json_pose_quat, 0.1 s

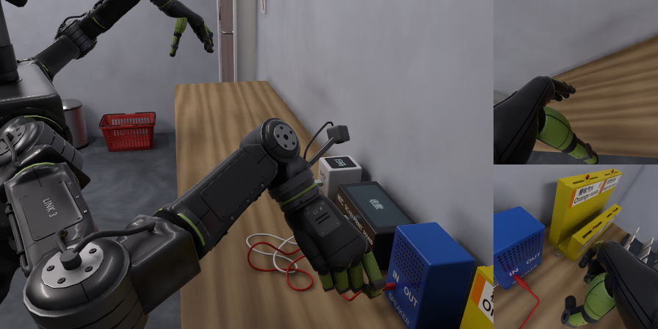R 380 -539 106, 31 -2 -95, -4 -100 0, 32, tips 16 14 108, 15 79 109, 7 43 74, -10 40 66, -22 40 59. L 515 269 288, 0 0 -100, -100 0 0, 96, tips 15 12 123, 21 -106 124, 4 -106 125, -13 -107 122, -28 -104 102. Base. Camera 11 -864 512, 47 77 -43, 85 -52 0
{"right": {"position": [0.380, -0.539, 0.106], "rotation": [0.005, 0.987, -0.020, 0.158], "gripper": 0.032, "thumb": [0.016, 0.014, 0.108], "index": [0.015, 0.079, 0.109], "middle": [0.007, 0.043, 0.074], "ring": [-0.010, 0.040, 0.066], "little": [-0.022, 0.040, 0.059]}, "left": {"position": [0.515, 0.269, 0.288], "rotation": [0.001, 0.707, -0.707, -0.001], "gripper": 0.096, "thumb": [0.015, 0.012, 0.123], "index": [0.021, -0.106, 0.124], "middle": [0.004, -0.106, 0.125], "ring": [-0.013, -0.107, 0.122], "little": [-0.028, -0.104, 0.102]}, "base": [0.000, 0.000, 0.000]}

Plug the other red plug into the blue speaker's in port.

{"right": {"position": [0.348, -0.550, 0.126], "rotation": [-0.013, 0.983, 0.092, 0.158], "thumb": [0.015, 0.015, 0.109], "index": [0.015, 0.080, 0.109], "middle": [0.007, 0.044, 0.073], "little": [-0.021, 0.040, 0.059]}, "left": {"position": [0.515, 0.269, 0.287]}}
